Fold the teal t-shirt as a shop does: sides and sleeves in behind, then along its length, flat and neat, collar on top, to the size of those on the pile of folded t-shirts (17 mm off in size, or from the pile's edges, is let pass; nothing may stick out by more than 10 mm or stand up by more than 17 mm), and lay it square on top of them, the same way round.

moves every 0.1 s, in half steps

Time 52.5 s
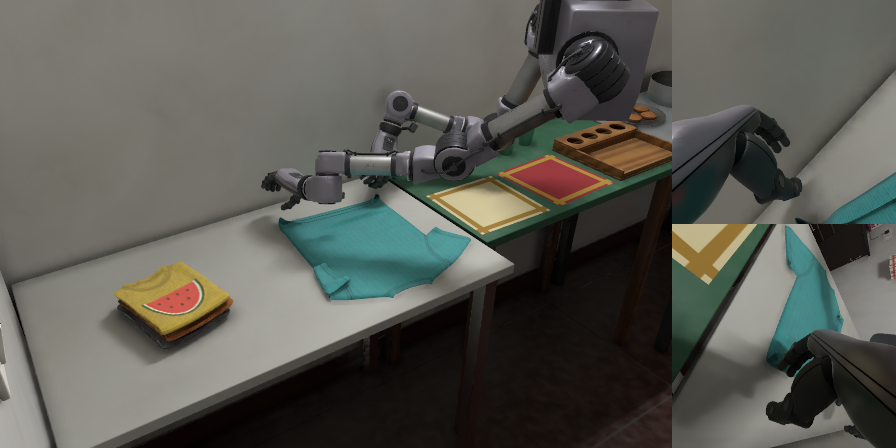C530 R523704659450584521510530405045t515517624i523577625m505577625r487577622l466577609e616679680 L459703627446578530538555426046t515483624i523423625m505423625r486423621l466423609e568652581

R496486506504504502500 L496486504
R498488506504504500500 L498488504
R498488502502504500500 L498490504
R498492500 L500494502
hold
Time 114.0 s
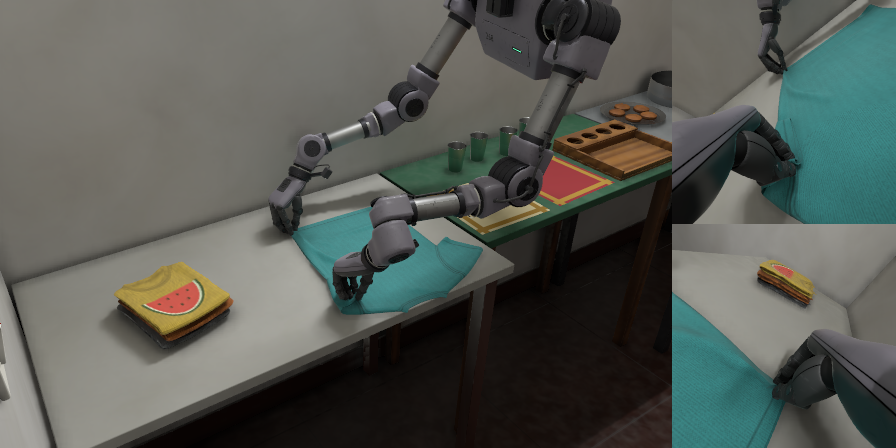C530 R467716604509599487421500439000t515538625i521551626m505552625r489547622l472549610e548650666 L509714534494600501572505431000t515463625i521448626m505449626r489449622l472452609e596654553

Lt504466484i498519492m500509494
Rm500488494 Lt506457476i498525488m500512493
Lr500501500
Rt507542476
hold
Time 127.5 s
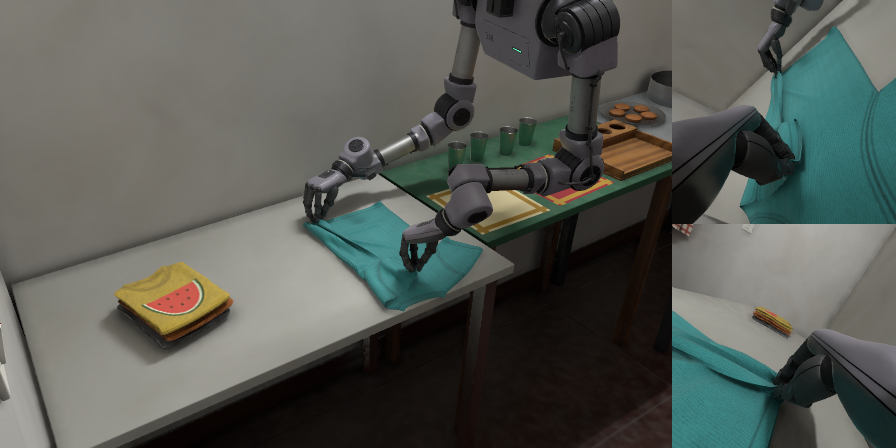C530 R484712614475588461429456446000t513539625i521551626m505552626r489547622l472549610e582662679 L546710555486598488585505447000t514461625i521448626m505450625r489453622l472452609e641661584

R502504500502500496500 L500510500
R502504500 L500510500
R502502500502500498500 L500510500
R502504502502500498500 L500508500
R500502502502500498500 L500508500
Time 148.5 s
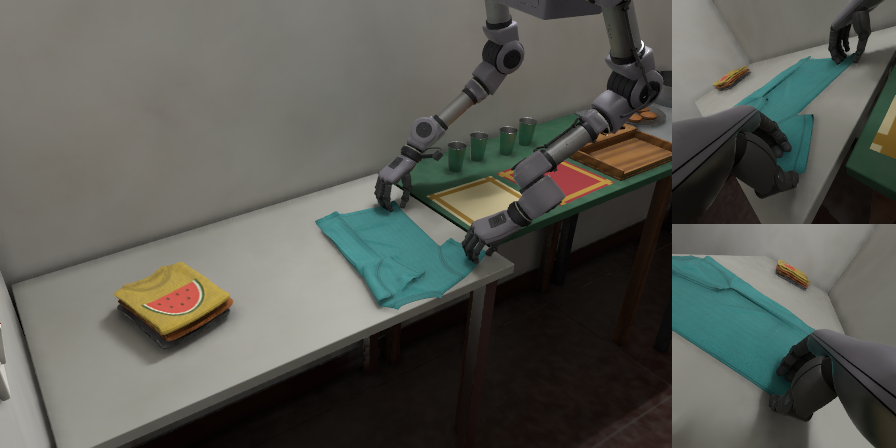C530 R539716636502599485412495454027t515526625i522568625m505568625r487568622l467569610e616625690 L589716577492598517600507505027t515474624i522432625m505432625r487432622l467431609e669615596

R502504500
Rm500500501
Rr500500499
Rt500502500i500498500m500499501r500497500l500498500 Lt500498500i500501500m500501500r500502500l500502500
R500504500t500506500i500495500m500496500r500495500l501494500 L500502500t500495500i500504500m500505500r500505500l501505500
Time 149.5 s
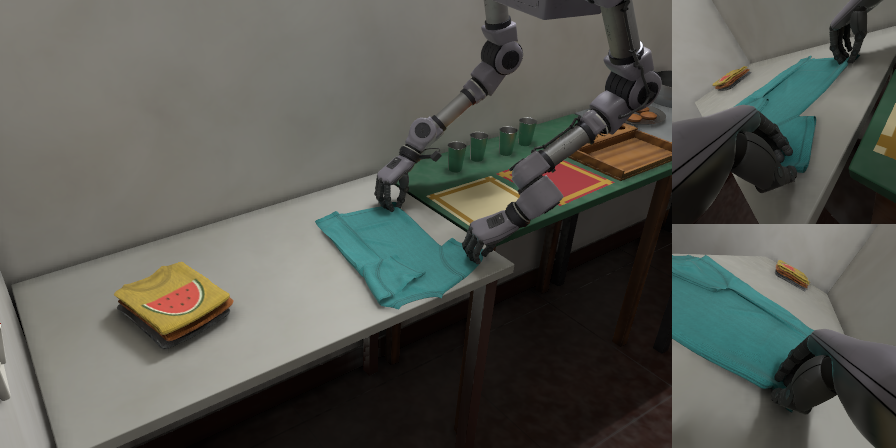C530 R538716635502599485412494454008t515535625i521558626m505559625r488559622l470558610e615625689 L587716577492598517600507505012t515467624i522439625m505441625r488441622l469441609e668616596

R500504498t500506500i499494500m500496501r500495500l501493500 L496502502t500495500i500505500m500504500r500505500l501505500
R500504498t500506499i499494499m500496500r500495500l501493499 L496502502t500495500i500505500m500504500r500505500l501505500
R500504498t500507499i499493499m500496500r500495500l501493499 L496502500t500495500i500505500m500504501r500505500l501505500
R498504498t500508499i499493498m500496500r500495500 L496502500t500495500i500505500m500504501r500505500l501506500
Rt500503499m500496500r500494500 Lt500495500i500505500m500504501r500505500l501506500
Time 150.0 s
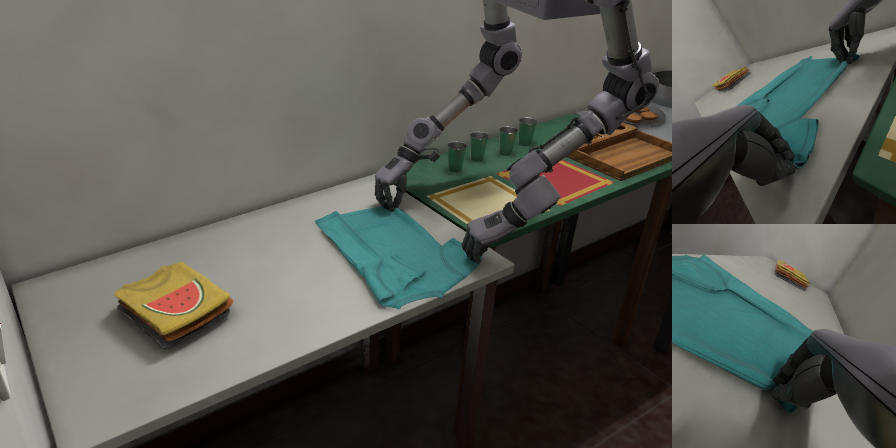C530 R537716635502599485412495454000t514537626i521552626m505553625r489551622l472549609e614625689 L586716577492598517600507505000t515460625i521447626m505448625r489449622l471449610e667616596

R500504500i500496499m500496501r500495500 L500502502t500494500i500505500m500504501r500505500
Ri500498499m500496500 Lt500494500i499506499m500505500
Rm500495501 Lt500494499m500504500
Rt502520494i499491497m500498499 L502504502t502482493i499511496m500505498
Rt505536485i499484493m500494496 Lt505467484i498518492m500508496
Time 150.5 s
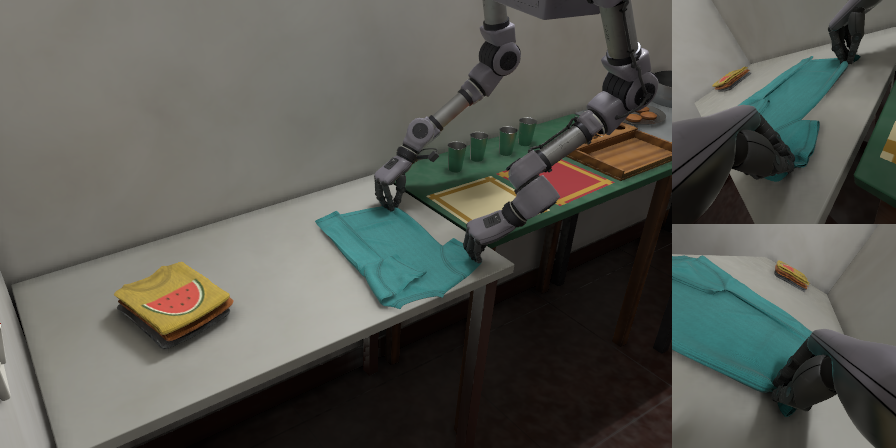C530 R536715634502599485412494453000t514536626i521550625m505549625r489547622l472548609e613625689 L585716577492598517600507505000t514457625i521450625m505453625r489453622l472452610e667616596

Rt507547475i498478488m500491493 Lt507457475i498524488m500511494
Ri498477488 Lt507459476
hold
Rm500488494
hold
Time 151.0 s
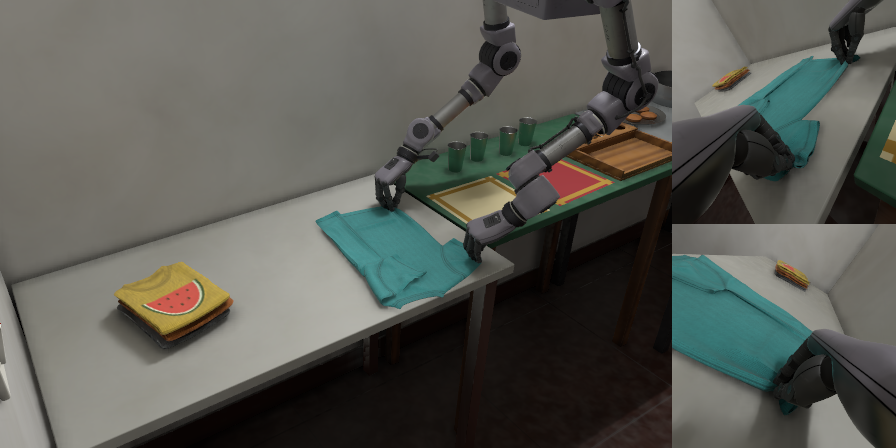C530 R536716635502599485412495453000t513539625i521550626m505551625r489547622l472548609e613625689 L585716577492598517600507505000t513454624i521450625m505452625r489453622l472452610e667616596

hold
hold
hold
hold
hold
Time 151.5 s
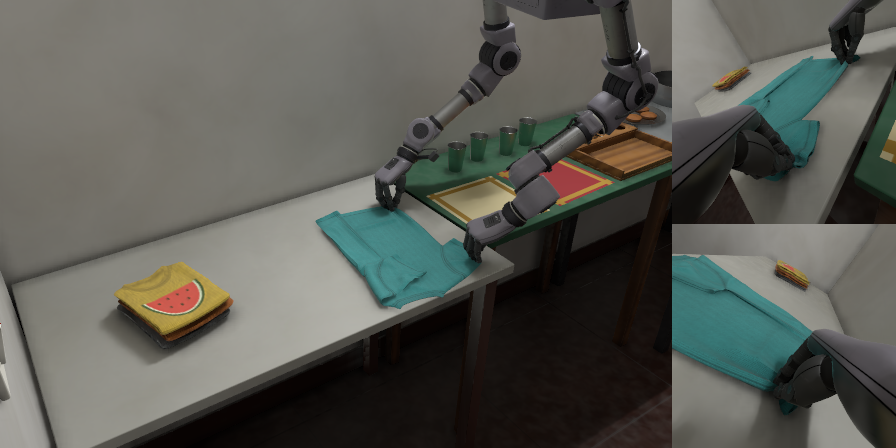C530 R536716635502599485412495453000t513539625i521550626m505551625r489547622l472548609e613625689 L585716577492598517600507505000t513455624i521450625m505452625r489453622l472452610e667616596

hold
hold
L502502502
R504498500 L502492502500498500500
R504492500 L502480500500496498500
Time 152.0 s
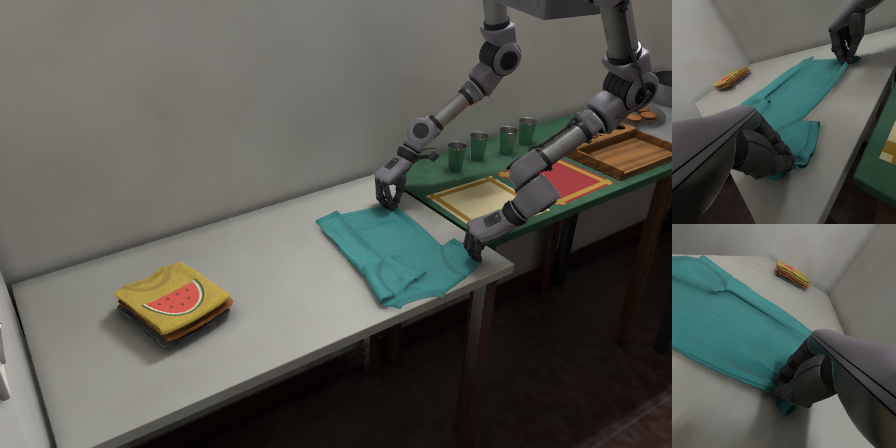C530 R537715634502599485412495453000t513540625i521550626m505551625r489547622l472548609e613625689 L586714577492598517600507506000t513454624i521450625m505452626r489453622l472452610e667616596

R502490500 L500472500502496498500m500512493
R500488500500500498500 L496472498502496500500
R498488500t508533480 L494472498502496500500
R498488500i499483491 L492470497502496498500
R496488498498502498500 L488466495502496498500
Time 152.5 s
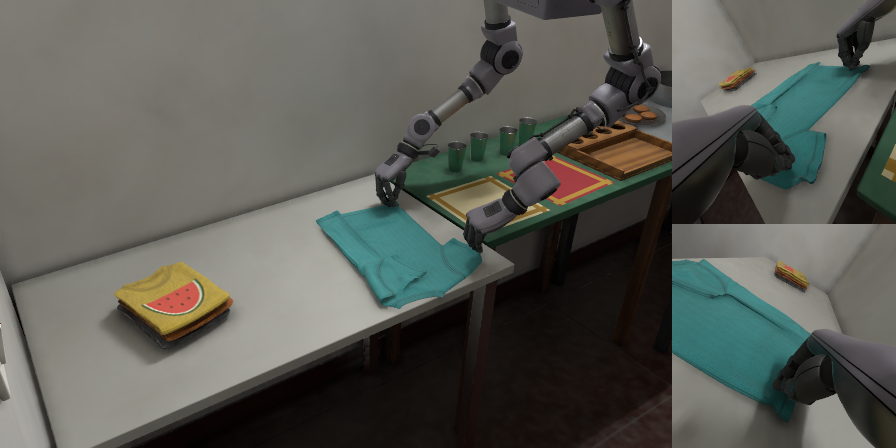C530 R537712634503599485412496453000t512550621i520545624m505553626r489547622l472548609e614625690 L584707576493598518599505510000t513454624i521451625m505452626r489453622l472452610e669614600

R496486498 L486466493502494500500t502503500i500499500m500498499r500496500l499496500
R494486498t505512495i500495497m500492496r500504500l499504500 L484466493502494500500
R496488498500500498500 L482466493502494498500r500497500
R492488497500500496500t506515494i500494497m500491496 L477466491502494498500t502482493i499510496m500503498
R492486497t507521489i499490495m500489494r500501500 L473466490502494498500t502481492i499511495m500504498
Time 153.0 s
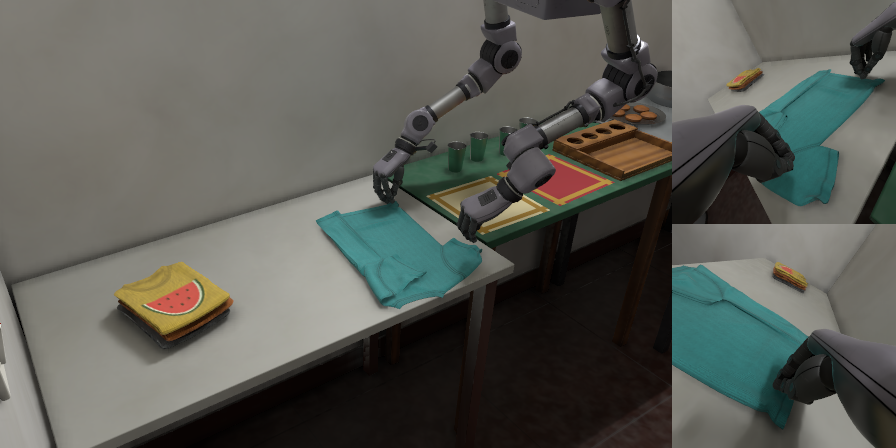C530 R535709634505599484411497454000t512550622i520546624m505554627r489551622l471552609e614625691 L580698574493598520599504515000t514456624i521448626m505450625r489449622l471448609e668613603

R490486497498500498500t505515492i499494497m500491496 L471468488502494498500t501489496i499506497m500502499
R490488497t503506496i500498499m500493497 L469468486502494498500t501499499i500502499m500500501
R488488497500502498500t502502498i500501501m500495498 L465468484502494500500
R488488495500502498500t501496500i500504502m500497499 L461470483502494500500
R488490495 L459474483502494498500m500500499
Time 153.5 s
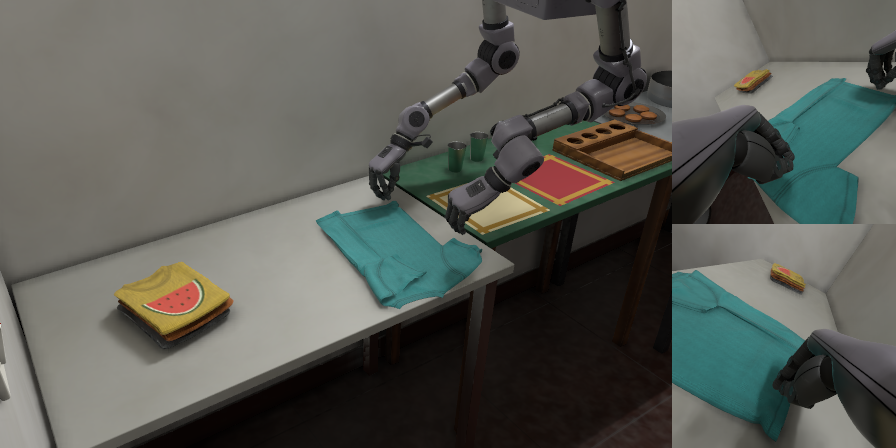C530 R532705633506598483411498455000t511547621i520546624m505554627r489551622l471552609e613625691 L571690570493598521598503520000t514457624i521448626m505450626r489449622l471448610e663616604

R486492495498500498500t501497500i500505501 L459478483502494498500
R484492495498500496500m500498500 L455480481504494498500
R484492493t501498500 L455482479504494498500
R484492493500500498500t501498500i501507502 L453486479502492500500
R486494493500502498500t501498500 L453490479502492500500i500502499
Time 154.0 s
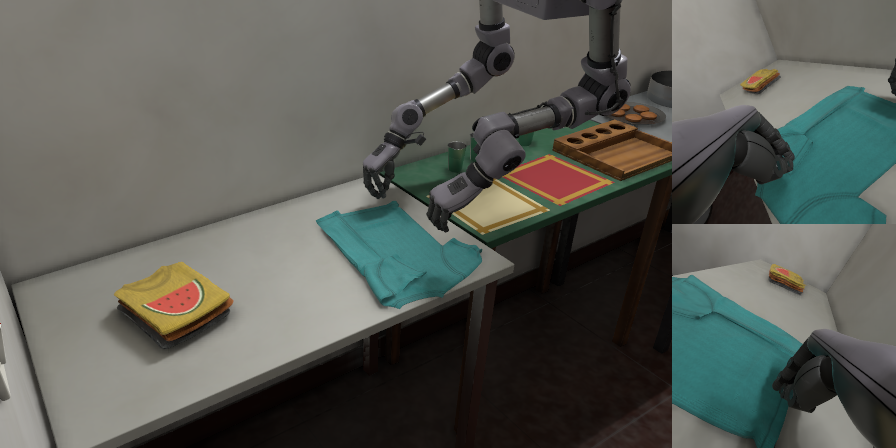C530 R528703631508598482411500455000t510545621i520544623m505554628r489551622l471552609e609626691 L559685565493597523596501527000t514457624i521448626m505449625r489449622l471448610e654620601

R484496493500502498500t501498500 L453494479502492498500
R483498491t500498500i501508503 L450496477502494498500
R482498493498500498500 L449500479502494498500i500502500
R484500495498500496500 L451504479502494500500t500498499m500501500
R484502495 L453508481502492500500
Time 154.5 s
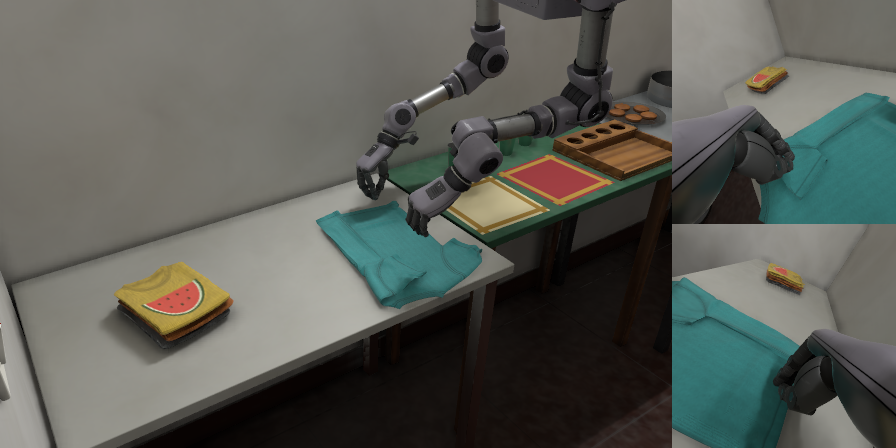C530 R524703629510598481410501456000t510543620i521552626m505553627r489551622l471552609e605627690 L546685560493597525595498532000t514457624i521447626m505449625r489449622l471448610e643625595

R484502493500500498500i500500499m500499499 L455512479502492500500
R486504493500502498500t501513495i499491497m500495497 L457516481502492498500t500497499i500502499
R484504493498502498500t503526486i499484492m500491494 L457518481502494498500
R486506493t502520490i499490495m500493496 L459520483502494500500
R486508495500500498500t502508496i500497498m500494497 L461522483502494500500
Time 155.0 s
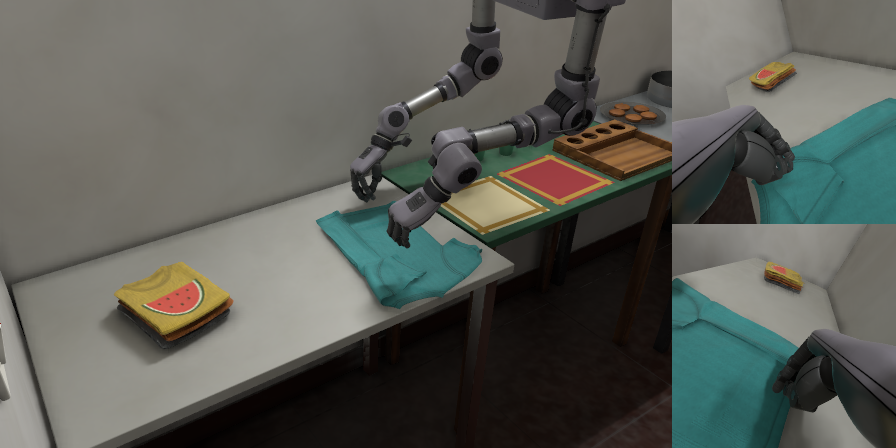C530 R520704628512597480410502457000t509551618i520541621m505556627r489551622l471552609e600628688 L535690555493596527592497538000t514457623i521448626m505450625r489449622l471448610e632627589

R488508495500500496500t502497501i501507503m500495498 L465526484502494500500
R488508495t501493503i501509504m500496499 L467526486502494500500
R488508495 L471528488502492500500
R490508495498502498500 L473528488502494498500
R492510497 L475530490502494498500
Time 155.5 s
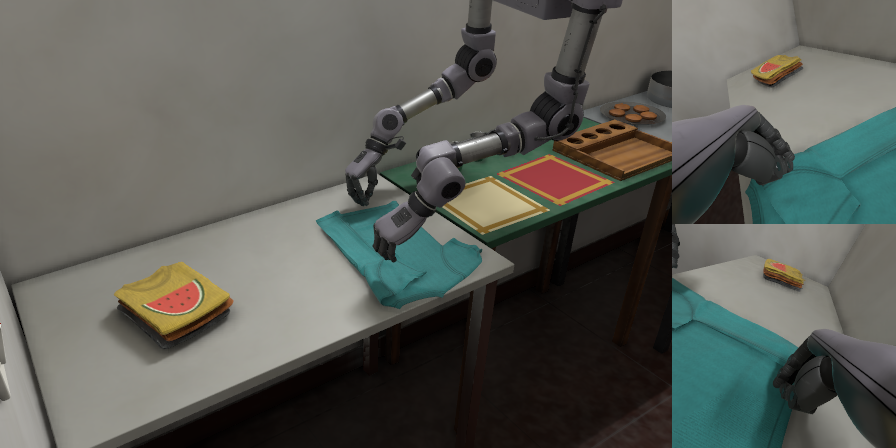C530 R517706626514597479410504457000t509545620i521549625m505554627r489551622l471552609e596628686 L527697552492595529590494543000t514457623i521448626m505450625r489449622l471448610e623628584

R492510499m500498499 L477528489502494500500
R492508499 L481530491502494500500
R494508498500500498500 L486528493502496500500
R496510498 L488528495502496500500
R496510498500502498500i500499500 L490526495500496500500
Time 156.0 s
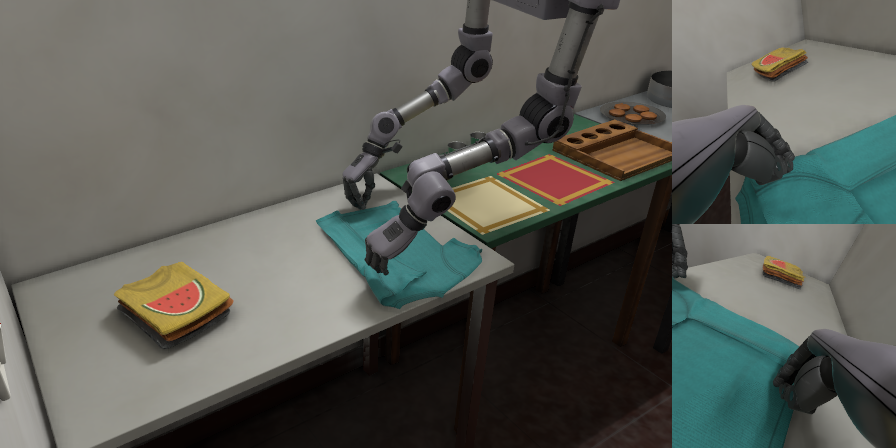C530 R516709626515597479410505457000t510545620i521550625m505554627r489551622l471552609e593629685 L523704550491595530588493546000t514457623i521448626m505450625r489449622l471448610e617628580

R496508498 L492524495500496500500
R496506498m500498499 L494522496500496500500
L496512498
R500502500
hold
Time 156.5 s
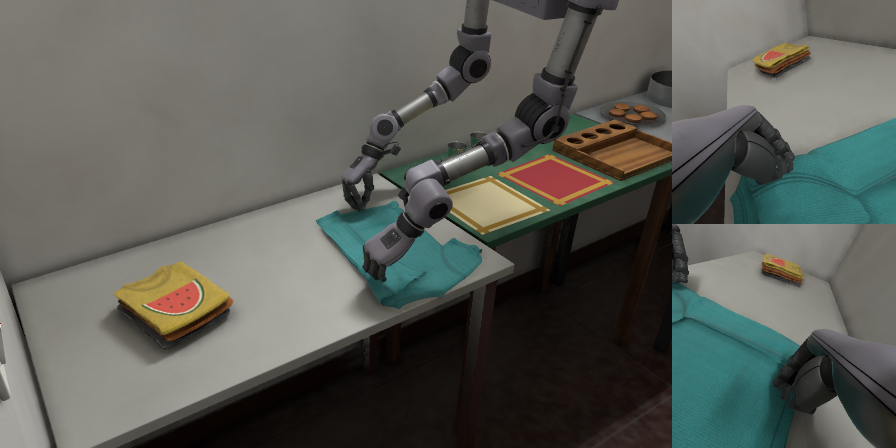C530 R515710625515597479409505458000t510544620i521550625m505554627r489551622l471552609e592629684 L522708549491595530587493548000t514457623i521448626m505450625r489449622l471448610e614628579

hold
R504498502 L510498505500504500500t500498499
R510494503500498502500t499493501i500505501m500503500r500505500l499505501 L521494511498508500500t500504500i500496501m500494501r500494501l499495500
R514494505t497483502i501513502m500511502r499514501l498510501 L531492514498510500500t500516501i501484502m500483502r499489500l498489501
R516494505502498502500t496478502i502520501m500518500r498517500l496518500 L533490516498512502500t500523501i502478501m500480501r498478501l496480500
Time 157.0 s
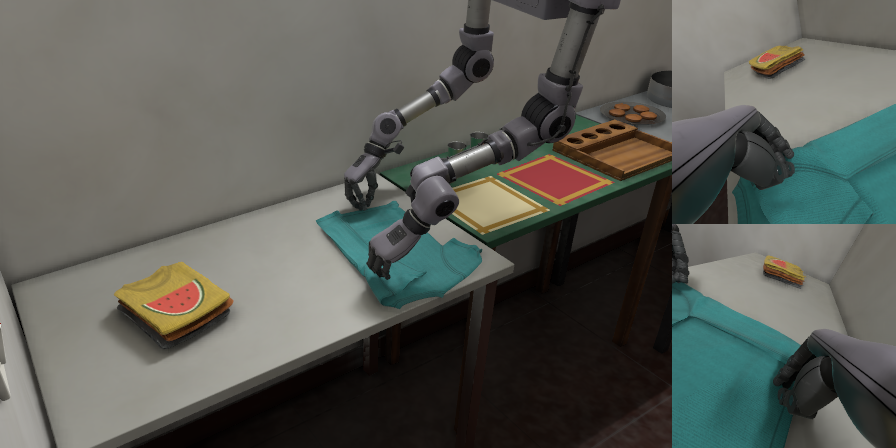C530 R517709626514597479410504457008t508534622i521555627m505560628r488560622l469559610e594629685 L526707552492595530590494543012t514466624i522438627m505439627r488441622l469440610e618628580

R514492505502498504500t502482501i502519500m500515499r499511499 L537490518496514502500i502482499m500487499r498483500
R518492505502498504500t504490501i501513498m500509498r499509499 L539490517496514502500i501491499m500491499l498491499
R518492507502498504500t505497501i501506499l499504500 L541492521496514500500i500498499l499496499
R516492507502498504500t503500501m500501499 L543492519496516500500
R518494507502498504500t502501501 L548494523496516502500
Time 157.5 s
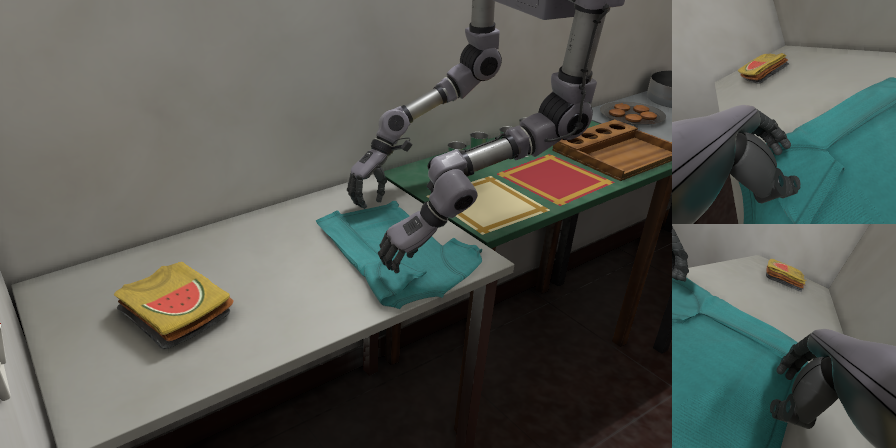C530 R521707628511598482410502456036t512521623i523571626m505572626r487572621l467572609e600628687 L537704556494596526595497531040t514481624i523426626m505426626r487427622l466426609e629628585

R520496507502496504500t502501500 L552496523496516502500t501500500
R522496507502496504500m500499500 L554496525496518502500t501499500i500501499
R520496507502498504500 L552496525494518502500
R522498507502498504500t501500501 L554498525494518502500
R523498509504498504500 L556500526496516500500
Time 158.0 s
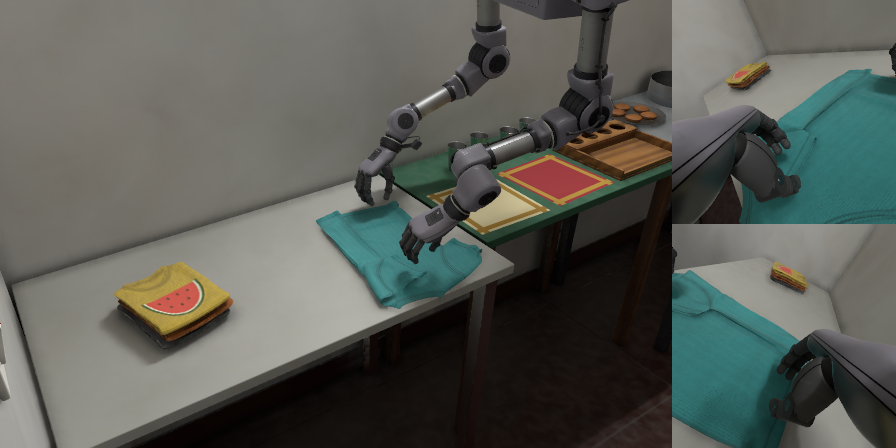C530 R527706630508598484412500453035t514522624i523571626m505571626r487572621l467572609e606627689 L551703563496597522599500516038t515480624i523427625m505426626r487427622l466426609e641626589

R523500509504498504500 L556502526496514500500
R520500507t501501500i500500499 L556502528496510500500
R523502509502498502500 L556504526494508502500
R523502509504500504500 L556508526494508502500
R522504507504500504500 L554508525496508502500
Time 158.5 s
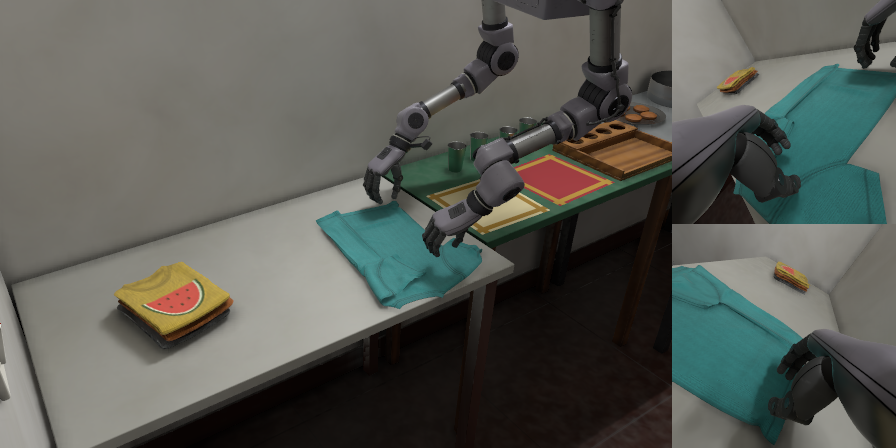C530 R533706632505599487412499453034t515522624i523571625m505571626r487572621l467572609e612626690 L565704569497598518600502507038t515480624i523427625m505426626r487427622l466426609e653622595

R520504505502500504500 L554510525496508500500
R520504507502498502500 L550510523496508500500
R518504507502498502500 L548512523496506500500
R516504505502500504500 L545512521496506500500
R516504505502500504500 L543510521496506500500
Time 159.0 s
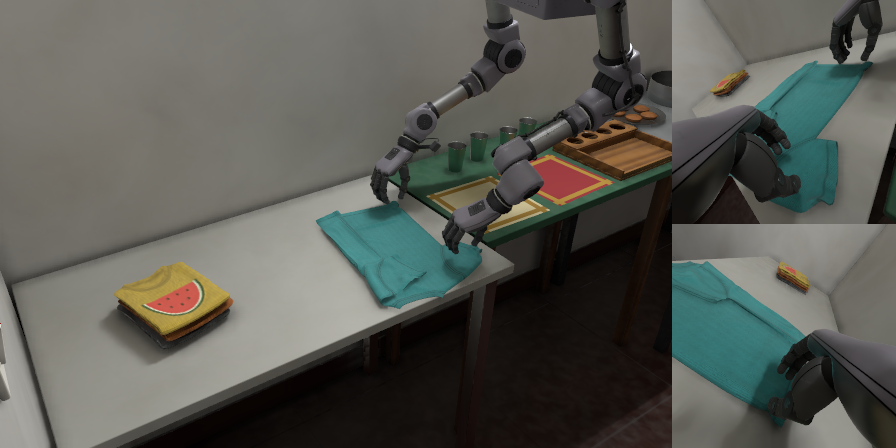C530 R537707634503599489412497452034t515522624i523571625m505571626r487572621l467572609e616624690 L578707575497599514600503501038t515480624i523427625m505426626r487427622l466426609e662617600

R514504505502500502500 L539510519496506502500
R510504505 L531510516496504502500
R508504503502500500500 L519506509
hold
hold
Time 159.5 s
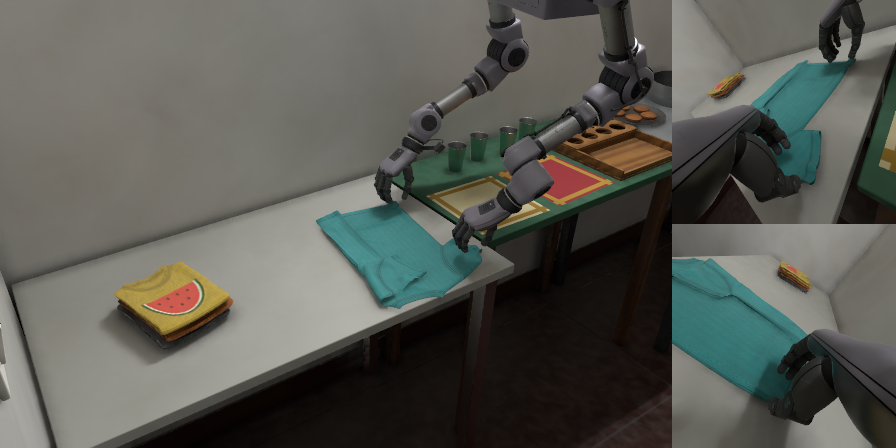C530 R540708635502600491412498452034t515522624i523571625m505571626r487572621l467572609e619623691 L584709578496599512600504499038t515480624i523427625m505426626r487427622l466426609e666615602

hold
R498502496 L496504500
R495504490502500502500 L492506501
R493508488 L488508499498500498500
R493510486502500500500 L488508499
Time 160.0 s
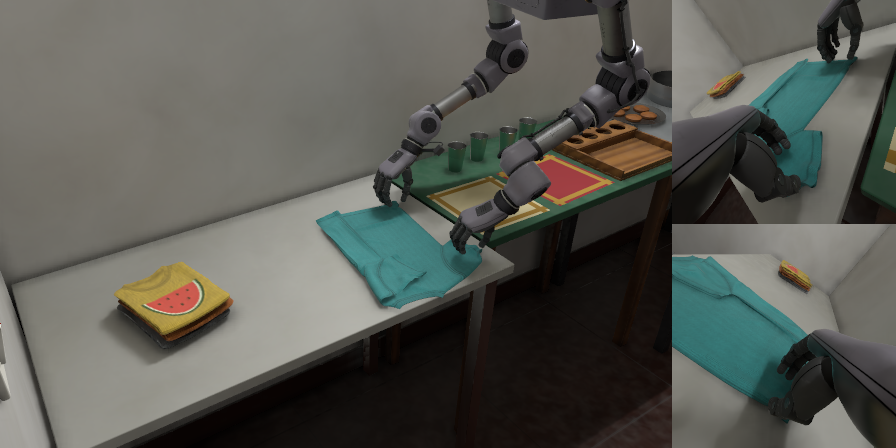C530 R539710633502600492412498452034t515522624i523571625m505571626r487572621l467572609e618624689 L582710578497599511600503499038t515480624i523427625m505426626r487427622l466426609e664615602

R493510488502500500500 L490510501496500500500
R493512488502500502500 L492512501496500500500
R497514492504500502500 L496514500
R498516494 L496514500498500498500
R500516496 L498514500
